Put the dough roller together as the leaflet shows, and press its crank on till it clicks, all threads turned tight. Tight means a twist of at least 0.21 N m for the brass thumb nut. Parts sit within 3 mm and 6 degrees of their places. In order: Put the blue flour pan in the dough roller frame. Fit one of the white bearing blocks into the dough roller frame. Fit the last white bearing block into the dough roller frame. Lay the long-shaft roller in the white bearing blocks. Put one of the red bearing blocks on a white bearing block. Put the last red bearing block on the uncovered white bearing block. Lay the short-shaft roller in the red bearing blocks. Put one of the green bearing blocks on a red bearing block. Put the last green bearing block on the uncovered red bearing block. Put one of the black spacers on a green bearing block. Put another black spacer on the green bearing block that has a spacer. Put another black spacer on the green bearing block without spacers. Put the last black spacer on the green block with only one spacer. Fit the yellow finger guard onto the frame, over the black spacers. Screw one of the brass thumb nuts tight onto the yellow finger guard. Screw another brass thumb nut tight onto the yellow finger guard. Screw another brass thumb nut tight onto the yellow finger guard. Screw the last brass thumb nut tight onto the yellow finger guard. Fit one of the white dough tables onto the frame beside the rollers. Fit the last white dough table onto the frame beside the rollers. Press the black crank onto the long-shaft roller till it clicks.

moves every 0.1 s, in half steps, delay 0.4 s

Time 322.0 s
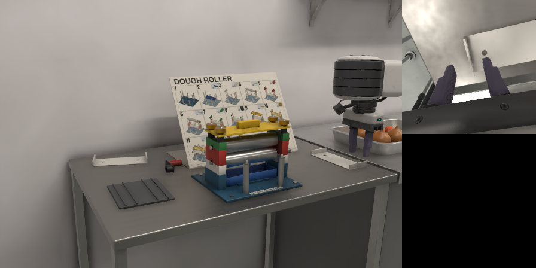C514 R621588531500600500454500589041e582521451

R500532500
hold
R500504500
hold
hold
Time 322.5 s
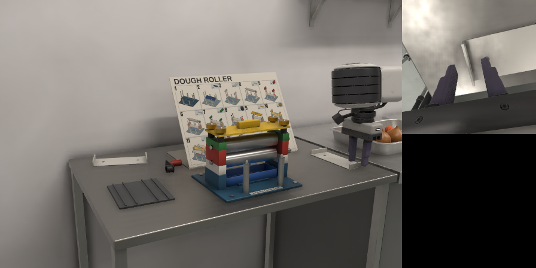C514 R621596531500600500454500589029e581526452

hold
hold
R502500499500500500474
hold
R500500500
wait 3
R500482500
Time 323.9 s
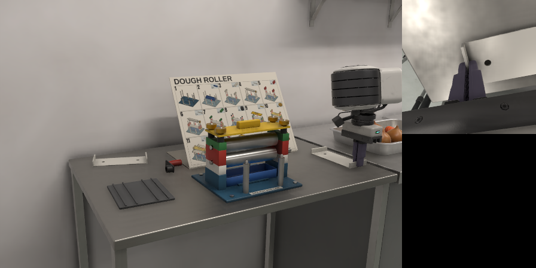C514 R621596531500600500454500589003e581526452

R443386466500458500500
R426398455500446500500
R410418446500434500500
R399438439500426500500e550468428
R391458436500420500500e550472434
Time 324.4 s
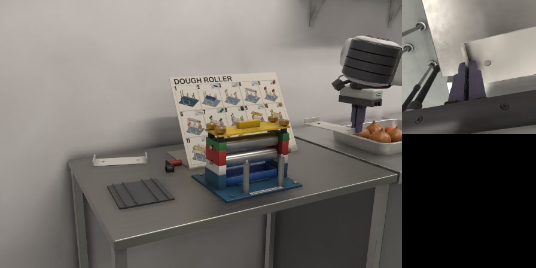C514 R615567527500600500440500580003e585512444

R388474433500416500500e546480445
R385490431498416501500e537486456
R388504433498420501500e529490468
R401514440499428503500e521496477
R418518451499438503500e513500484
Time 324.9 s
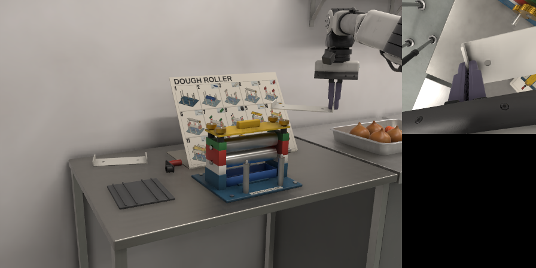C514 R590549513501600500404501528003e597503425

R437520463499454503500e505504492
R457520475501470502500e502506495
R476516487501484502500
R490508495
R497500499498498501500
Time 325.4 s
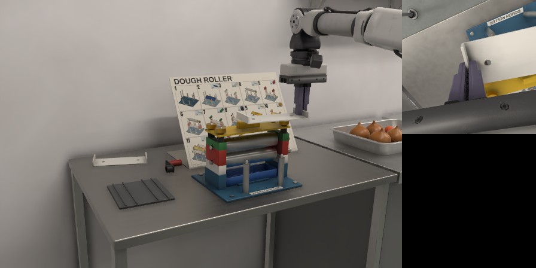C514 R565551497501600500407501464003e604501417

hold
R500500500500500500500
R502514499
R503538497
R503556497
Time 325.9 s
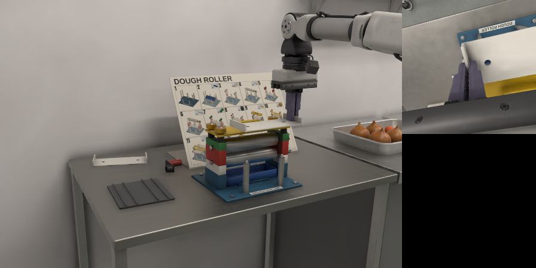C514 R560554494500600499411500454003e604502417

R501564497e498528494
R499562503e497522497
R497556503
R500546504
R501532502
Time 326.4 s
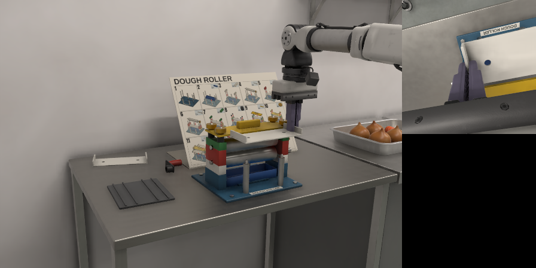C514 R561562494500600500411500454003e604506416

R500522500
R500518500
R500514500
hold
hold
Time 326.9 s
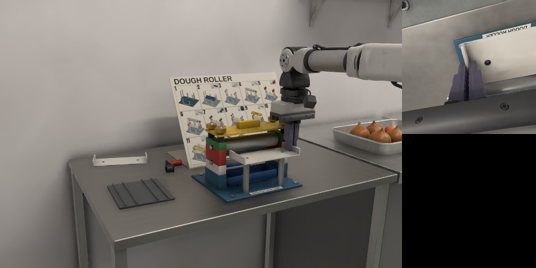C514 R560574495500600500411500454003e602512416

R500500500
hold
R500500500500500500514
hold
hold
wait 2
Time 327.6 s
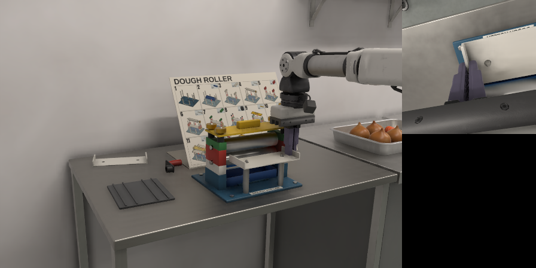C514 R560577495500600500411500454003e602514415

hold
R500488500
R500466500
R500454500e504472500
R502458499
R500472500
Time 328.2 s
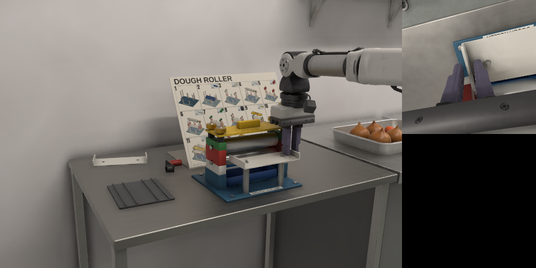C514 R560577495500600500411500454017e602514415

R500488500
hold
hold
B501501500
B503503500
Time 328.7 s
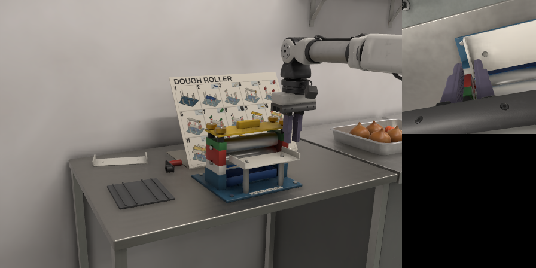C514 R561568495500600500411500454017e603509416

B507507500
B512513500
B517519500
B521524500
B525529500
B529533500
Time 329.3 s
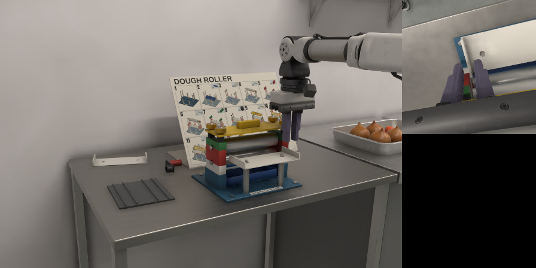C514 R559567494500600500411500454017e601509415

B533536500
B535539500
B537541500
B538543500
B539544500
